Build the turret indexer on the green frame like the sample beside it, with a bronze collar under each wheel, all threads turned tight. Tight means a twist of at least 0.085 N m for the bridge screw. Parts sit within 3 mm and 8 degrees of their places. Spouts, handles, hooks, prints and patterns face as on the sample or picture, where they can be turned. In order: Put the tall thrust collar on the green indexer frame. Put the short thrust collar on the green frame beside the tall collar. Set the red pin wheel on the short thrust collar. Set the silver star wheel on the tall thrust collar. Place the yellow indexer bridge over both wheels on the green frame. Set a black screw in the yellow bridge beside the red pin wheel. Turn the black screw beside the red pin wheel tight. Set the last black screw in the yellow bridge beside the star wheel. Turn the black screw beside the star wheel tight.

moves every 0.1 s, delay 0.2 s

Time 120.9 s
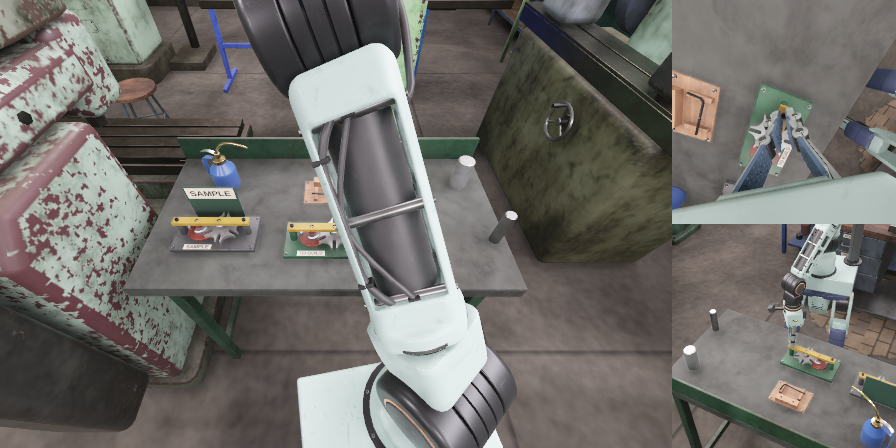C551 R516645370500600500542500409009e495516309

R501501500500552500500
R501501500500552500500
R500502500500552500500e477516500
R500502500500548500500
R500501500500531500500
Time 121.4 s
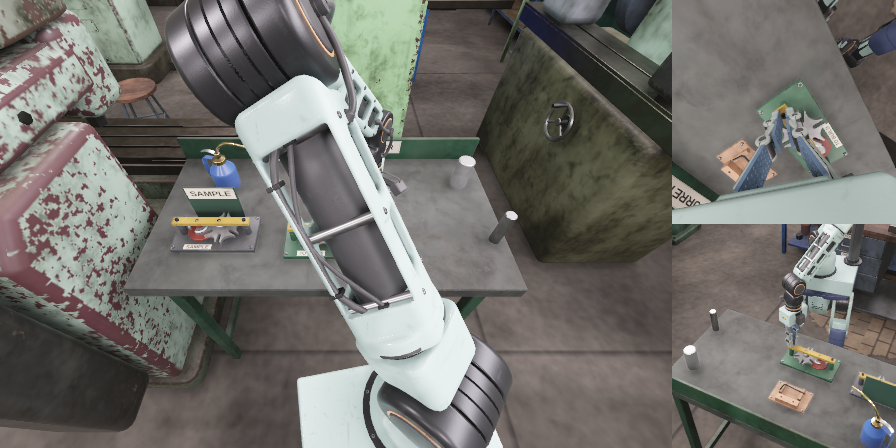C551 R516646370501600500448501414009e484522308

hold
hold
hold
R500501500500492500510
R500501500500482500508
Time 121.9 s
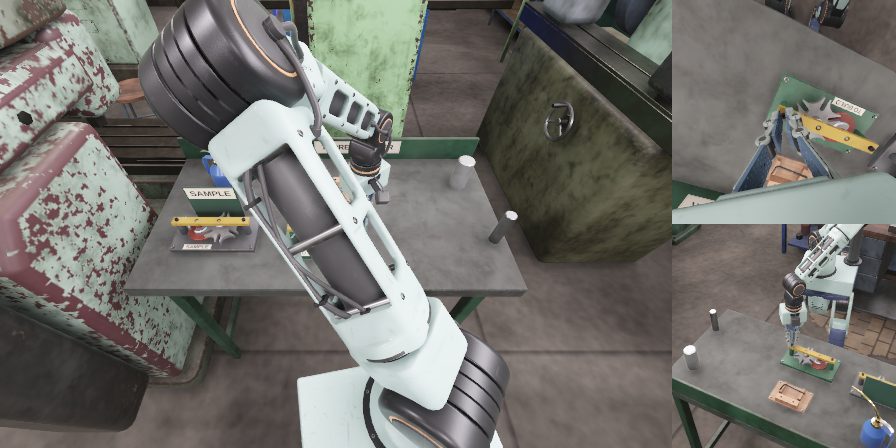C551 R516645370501600500421501439009e481525308

R501501500500467500500
R501501500500455500500
R500501500500449500500
R500500500500449500500e518490501
R500500500500448500500
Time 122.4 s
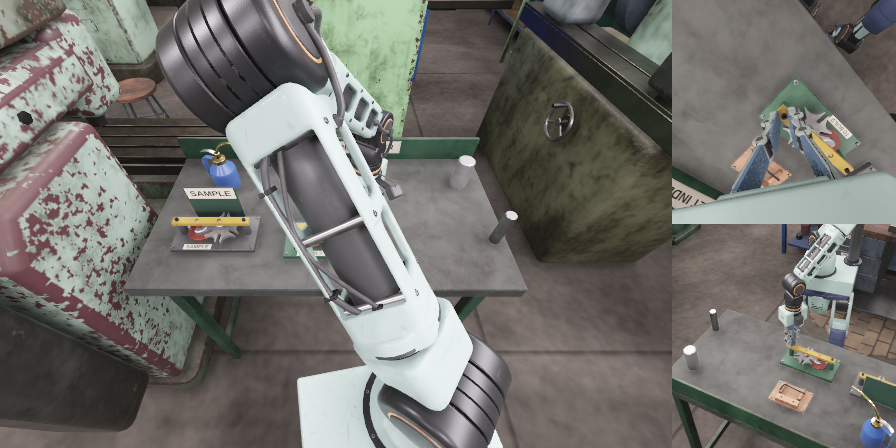C551 R517646370501600500465501406017e489519309

R500500500500447500500
R500499501500447500500
R500499500500449500500
R500500500501449500500
R500500499500448500500
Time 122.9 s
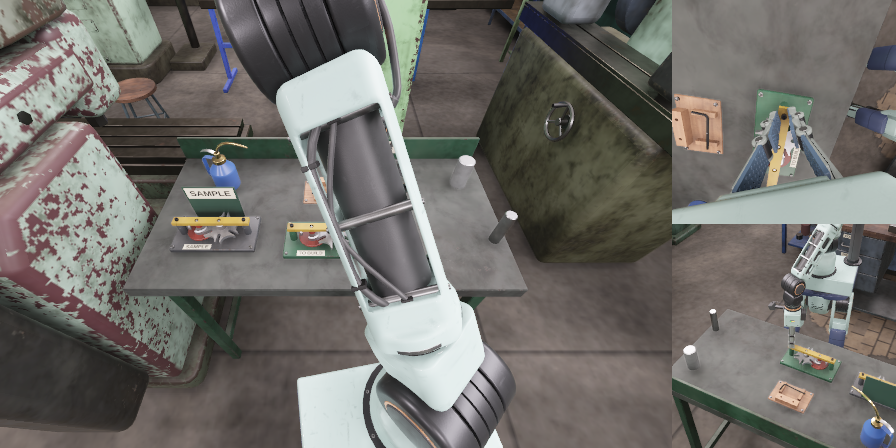C551 R516646371500600500558500419017e499515310

R500500500500447500500
R500500501500447500500e514496502
R500500500500448500500
R499500500500448500500
R500500500501448500500
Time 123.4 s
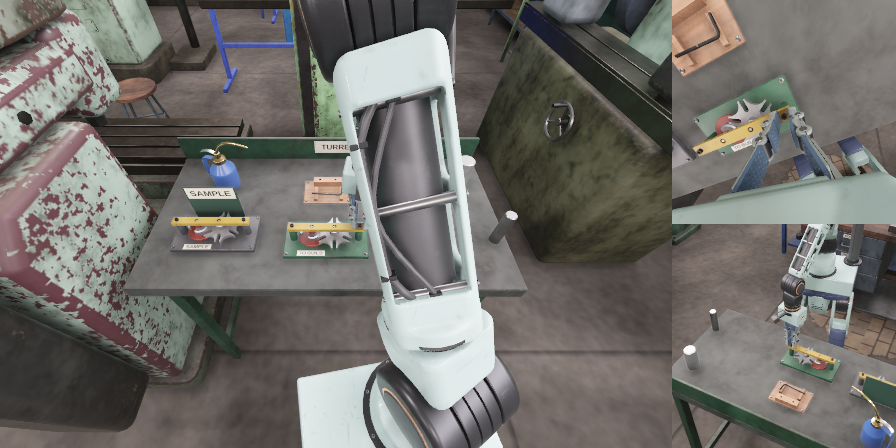C551 R517646370499600500600501503017e508512311

R501500500501448500500
R500500499500448500500
R500500500500448500500
R500500500500448499500
R500500500500448499500
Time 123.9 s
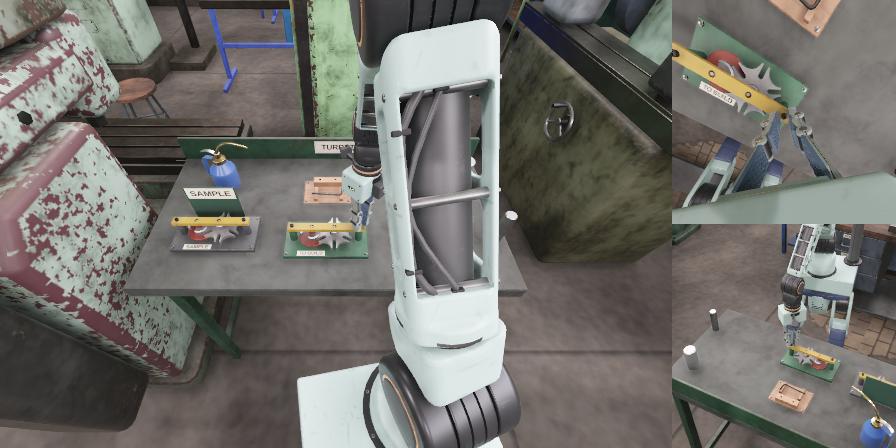C551 R516646370499600500553501585017e517511312

R500500500500449500500e510500501
R501500500500448500500
R500500500500448500500
R500500500500448500500
R500500500500448500500
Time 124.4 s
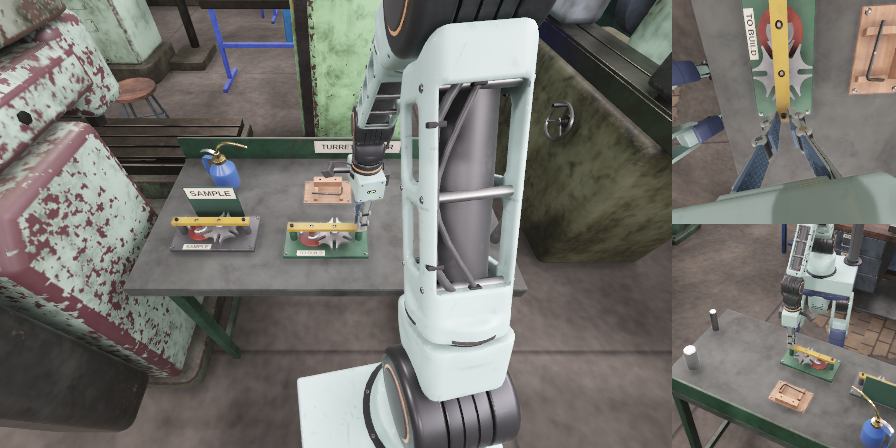C551 R517646370500600499459501591017e523510312

R500500499500452500500
R500500499500469500500
hold
hold
hold
